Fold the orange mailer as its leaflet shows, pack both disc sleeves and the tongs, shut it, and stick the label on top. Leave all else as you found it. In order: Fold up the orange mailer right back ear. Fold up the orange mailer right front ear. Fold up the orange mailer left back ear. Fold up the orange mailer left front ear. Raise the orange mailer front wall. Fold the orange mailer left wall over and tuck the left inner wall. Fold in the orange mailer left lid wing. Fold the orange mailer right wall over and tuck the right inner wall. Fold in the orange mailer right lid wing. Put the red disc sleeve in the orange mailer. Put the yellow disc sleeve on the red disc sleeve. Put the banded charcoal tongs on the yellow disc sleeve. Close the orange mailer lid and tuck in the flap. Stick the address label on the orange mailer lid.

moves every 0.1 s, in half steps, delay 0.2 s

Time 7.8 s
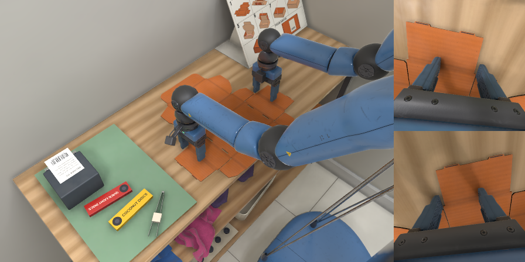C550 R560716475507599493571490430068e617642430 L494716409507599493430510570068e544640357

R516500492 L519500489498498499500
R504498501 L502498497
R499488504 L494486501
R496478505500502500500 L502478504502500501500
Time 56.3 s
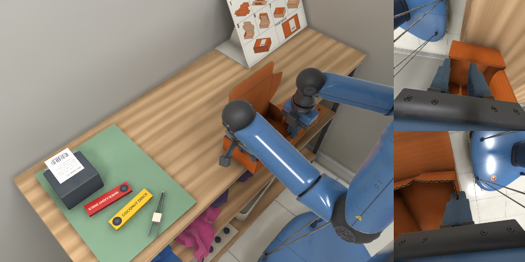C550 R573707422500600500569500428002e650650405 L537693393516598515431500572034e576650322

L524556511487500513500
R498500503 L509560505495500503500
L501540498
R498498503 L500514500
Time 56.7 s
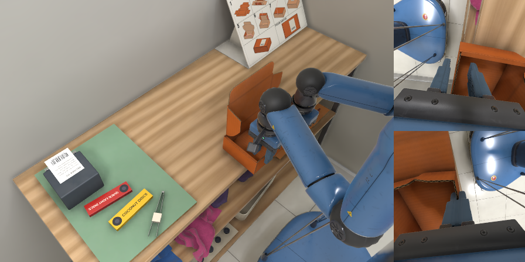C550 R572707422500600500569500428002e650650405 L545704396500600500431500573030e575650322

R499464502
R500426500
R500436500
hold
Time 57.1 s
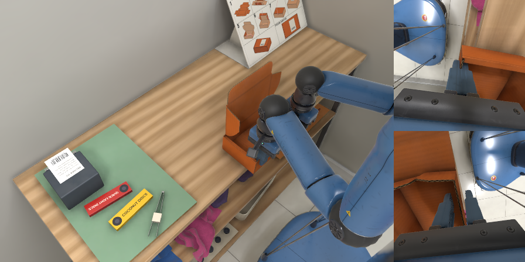C550 R572702422500600500569500428024e650650405 L545708396500600500431500573003e575650322

hold
R501500498
R503498500498502499500
R514498511489520501500
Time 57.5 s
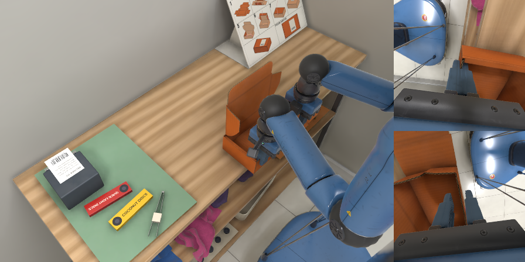C550 R572696422500600500569500428024e649650405 L545708396500600500431500573002e575650322

R526498525477542507500
R534496532471552508500 L500500500
R535494533469554506500
R534496534469554506500
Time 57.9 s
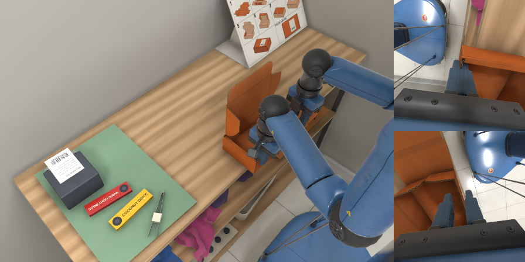C550 R576696426496599489552493415024e653650403 L545708396500600500431500573002e575650322

R534498534469554506500
R537502537471554505500
R539508541471554505476
R542516544469554506500
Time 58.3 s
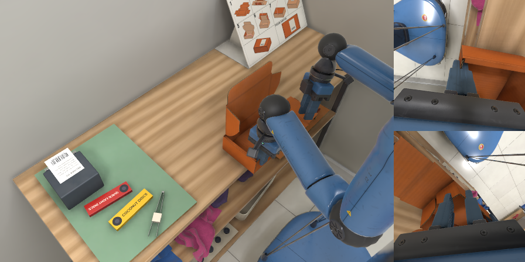C550 R584695433481593470514472405024e655650398 L545708396500600500431500573002e575650322

R544520545471554508500
R545522546472552506500
R547526547471552505500
R546534549472550503500
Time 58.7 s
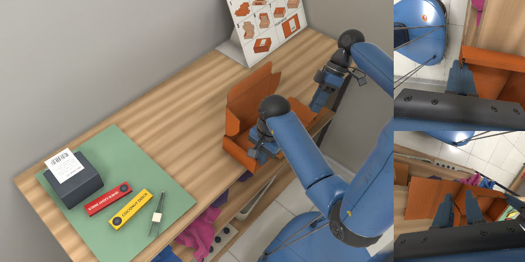C550 R594699443461583461478450416017e652649394 L545708396500600500431500573002e575650322

R542546546476546504500
R537558540479540504500
R532562533483532502500
R519542521490518500500
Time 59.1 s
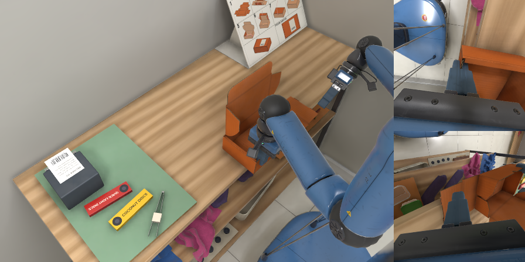C550 R604707453443573462454433441000e648650398 L545708396500600500431500573002e575650322

R507516508497506500500
hold
R501500498501500498500
R500500500
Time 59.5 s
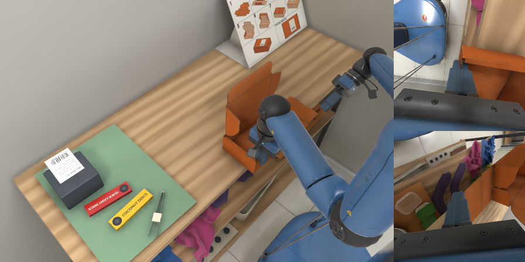C550 R607715457437569464449429452000e647650401 L545708396500600500431500573002e575650322

R490520500
R480544497
R474544487
R473530479
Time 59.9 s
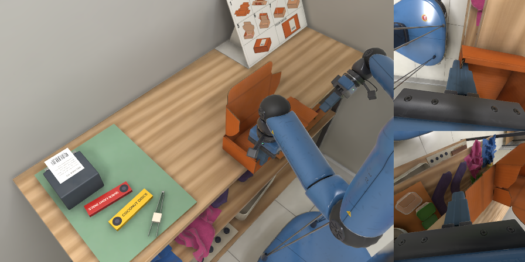C550 R606718456437570465448429452000e647650403 L545708396500600500431500573002e575650322

R482508481
R492484491
R495466496
R497454498
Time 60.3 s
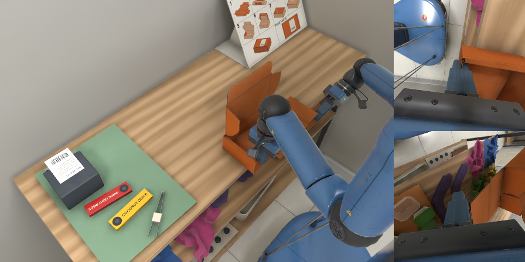C550 R601723453438570465448429452000e648650401 L545708396500600500431500573002e575650322

R494446495500500500500
R489440491 L500500500500500500500
R483438486 L499500502
R474436485500500500530 L496500502
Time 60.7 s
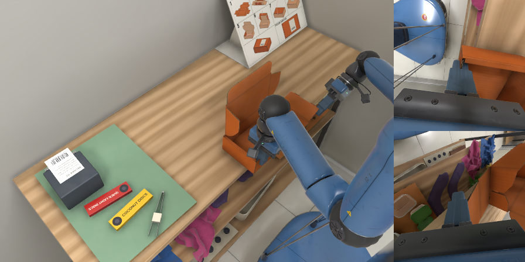C550 R600712452438570465448430451000e648650396 L545708396500600500431500572002e575650322

R458440485498498499500 L491500508
R445448489497496500540 L486502514499500502500
R434464506496492499540 L481502521
R427480524494490495540 L477500523500500500500
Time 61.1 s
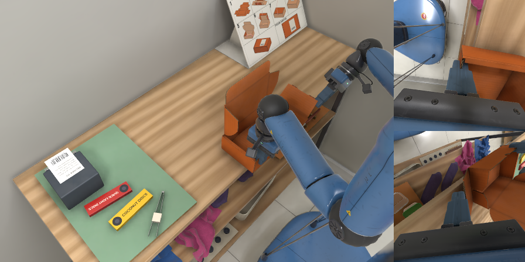C550 R593699449439571464448430451013e650649394 L544707397500600500430500572002e574650324

R425492530492490494540 L475500526
R424500529492488494500 L475500529500500500500
R423504520494488495500 L476500524500498500500
R424508509495490496500 L479500519
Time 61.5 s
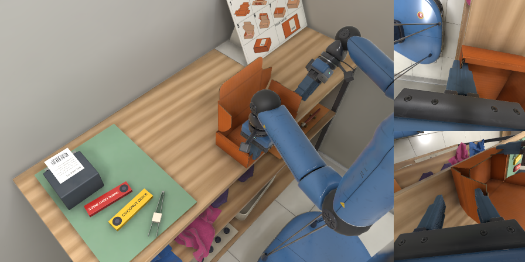C550 R577695454445571456449430450071e644650411 L538708403500600500429500571002e571650331

R440514496495494496500 L487504513500500500500
R459516488 L494508508
R479512491 L498510503
R492506497
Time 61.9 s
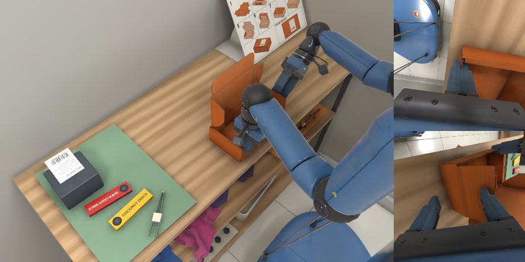C550 R562697455451571449450429450075e636648420 L535708407500600500428500570002e569650335

hold
hold
R488508493501498498488
R480514484501498498479
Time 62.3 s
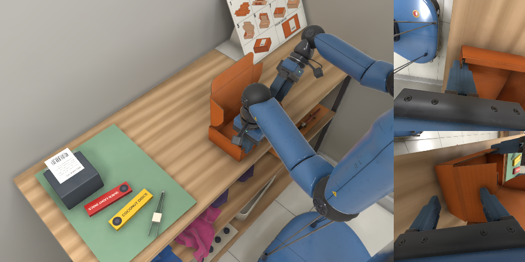C550 R560698454450570450450429450075e636648420 L534708407500600500428500570002e569650335

R478512483
R482508484502500497480
R486508486513500487500
R487508487523500477497
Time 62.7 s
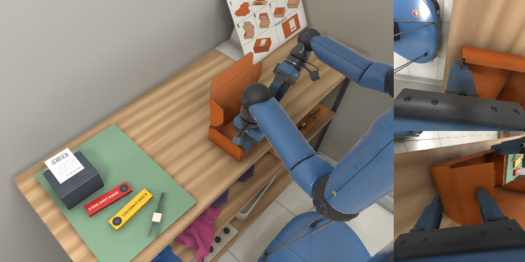C550 R556700451451571449451429449053e635648420 L534708407500600500428500569002e569650335

R491508493528500474500
R495510496528498474497
R498514499528498474500
R500516500528500474496
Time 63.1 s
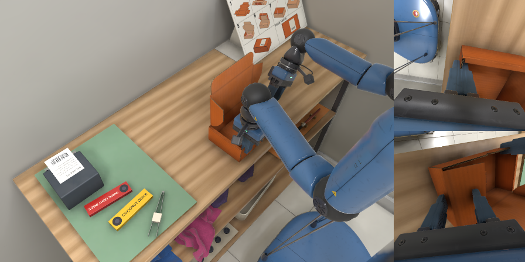C550 R555702449464585463440448439047e634648417 L534708407500600500428500569002e569650335

R500516503528500474500
R500518503527500473494
R502518504527500473500
R502518504527500475490
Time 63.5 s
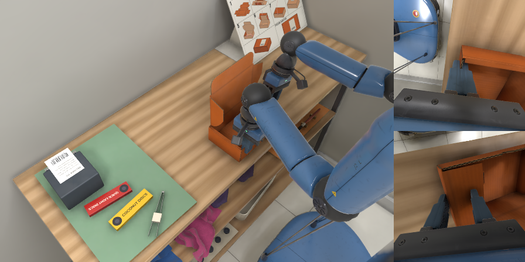C550 R555704449483597482433475430038e631648416 L534708407500600500428500569002e569650335

R505514507526500477500
R505510507524500476486
R508506509525500474500
R507504508523500477490
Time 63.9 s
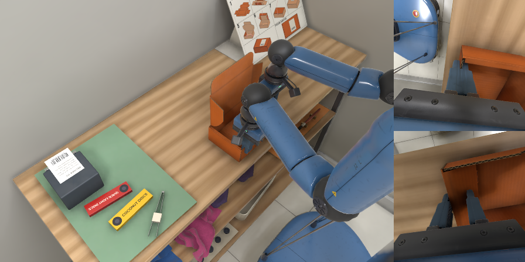C550 R556706451502600503430504428024e626647415 L534708407500600500428500570002e569650335

R507504508515500484490
R507504508509500489490
R507504508
R507504508505500494500
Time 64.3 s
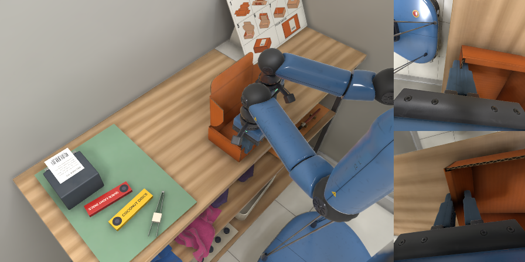C550 R557706451514598515432521430020e623647415 L534708407500600500428500569002e569650335

R505504507495500503500
R503504505484500513500
R503506502478500518491
R502506501478500518492
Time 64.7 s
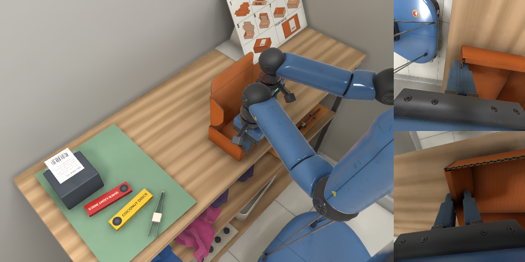C550 R557706452509599510431514429017e626647415 L534708407499600500428500570002e569650335

R500506500487500510494
R498506499496500502494
R498506499498500499495
R498506499498500499495
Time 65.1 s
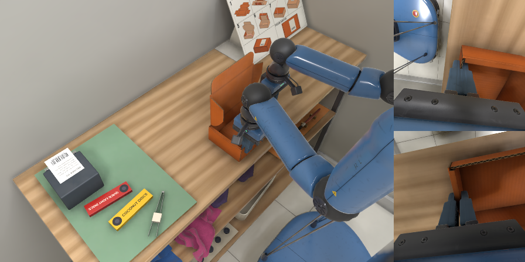C550 R557706452498600498431497428009e629648415 L534708407499600500428499570002e569650335

R498506499498500499495
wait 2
R500510500510500490500
R502512501522500479500
R503514502527500473500
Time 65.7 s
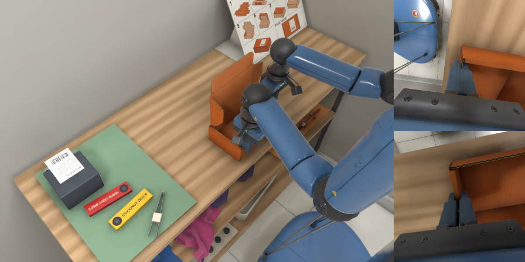C550 R557706452500600501430501428009e628648415 L534708407499600500428499570002e569650335

R502516504528500471500
R503518505529500470494
R503522505531500471493
R506522505528500471493
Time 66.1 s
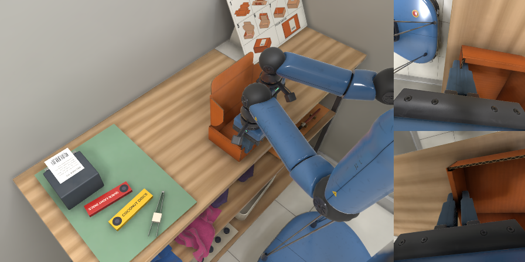C550 R558706452518596519433526431015e622646415 L534708407499600500428499570002e569650336

R506524505527500473492
R505524504521500476492
R505524504515500484518
R503520502
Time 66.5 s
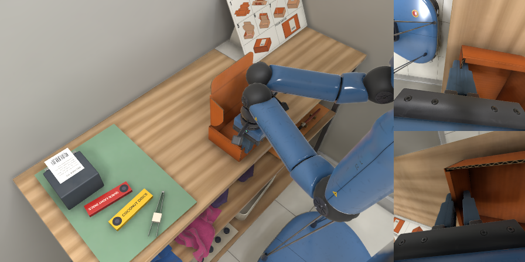C550 R558706453533587536439549437019e615644413 L534708407499600501428499570002e569650335

R503516502
R503512502501500496500
R502502504498500499500
R499490502495500503500
